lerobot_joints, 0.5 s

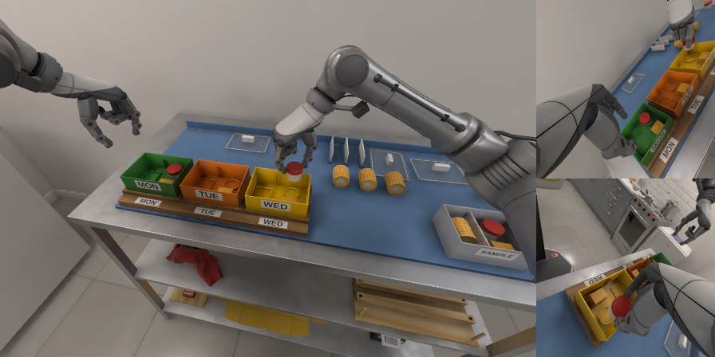R joints 69 45 -43 108 103 -85 -28, 574 -62 134, 2 -8 -100, -23 97 -8, 23, tips 14 23 134, 17 75 135, 7 48 68, -11 46 60. L joints 84 94 -69 123 99 -54 16, 585 326 214, 0 0 -100, -82 58 0, 28, tips 14 -20 134, 16 -82 135, 7 -47 80, -11 -44 71. Torso joints 633. Base. Head 0 42. Camera 139 1 488, 74 0 -67, 0 -100 0
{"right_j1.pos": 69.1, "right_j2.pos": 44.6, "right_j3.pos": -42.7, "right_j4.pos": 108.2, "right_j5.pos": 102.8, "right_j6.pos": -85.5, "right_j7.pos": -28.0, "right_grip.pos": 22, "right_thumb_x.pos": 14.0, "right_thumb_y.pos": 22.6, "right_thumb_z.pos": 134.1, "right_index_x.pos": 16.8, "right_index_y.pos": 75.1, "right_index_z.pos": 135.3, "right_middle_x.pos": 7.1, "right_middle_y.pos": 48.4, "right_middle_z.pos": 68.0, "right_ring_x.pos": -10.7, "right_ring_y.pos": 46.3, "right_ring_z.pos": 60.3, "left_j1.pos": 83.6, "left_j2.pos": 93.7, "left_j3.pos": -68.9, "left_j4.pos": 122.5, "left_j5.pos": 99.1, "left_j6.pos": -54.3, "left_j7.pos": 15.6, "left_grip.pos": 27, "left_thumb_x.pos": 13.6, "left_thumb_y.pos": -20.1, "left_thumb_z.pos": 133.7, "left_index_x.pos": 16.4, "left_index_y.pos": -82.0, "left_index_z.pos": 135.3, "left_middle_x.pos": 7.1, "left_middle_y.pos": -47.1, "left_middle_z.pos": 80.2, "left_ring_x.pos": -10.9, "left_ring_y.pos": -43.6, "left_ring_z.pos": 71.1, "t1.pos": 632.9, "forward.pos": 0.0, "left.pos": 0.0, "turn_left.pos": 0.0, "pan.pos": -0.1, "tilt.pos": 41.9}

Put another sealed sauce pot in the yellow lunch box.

{"right_j1.pos": 65.7, "right_j2.pos": 43.6, "right_j3.pos": -44.8, "right_j4.pos": 108.2, "right_j5.pos": 99.4, "right_j6.pos": -83.7, "right_j7.pos": -29.8, "right_grip.pos": 8, "right_thumb_x.pos": 15.0, "right_thumb_y.pos": 34.3, "right_thumb_z.pos": 132.1, "right_index_x.pos": 17.3, "right_index_y.pos": 63.9, "right_index_z.pos": 133.3, "right_middle_x.pos": 7.1, "right_middle_y.pos": 47.9, "right_middle_z.pos": 68.5, "right_ring_x.pos": -10.6, "right_ring_y.pos": 45.5, "right_ring_z.pos": 60.9, "left_j1.pos": 83.6, "left_j2.pos": 93.7, "left_j3.pos": -68.9, "left_j4.pos": 122.5, "left_j5.pos": 99.1, "left_j6.pos": -54.3, "left_j7.pos": 15.7, "left_grip.pos": 27, "left_thumb_x.pos": 13.9, "left_thumb_y.pos": -20.0, "left_thumb_z.pos": 133.8, "left_index_x.pos": 16.4, "left_index_y.pos": -81.5, "left_index_z.pos": 135.3, "left_middle_x.pos": 7.1, "left_middle_y.pos": -47.2, "left_middle_z.pos": 79.5, "left_ring_x.pos": -10.9, "left_ring_y.pos": -43.5, "left_ring_z.pos": 71.2, "t1.pos": 632.9, "forward.pos": 0.1, "left.pos": 0.1, "turn_left.pos": 0.0, "pan.pos": -0.1, "tilt.pos": 41.9}
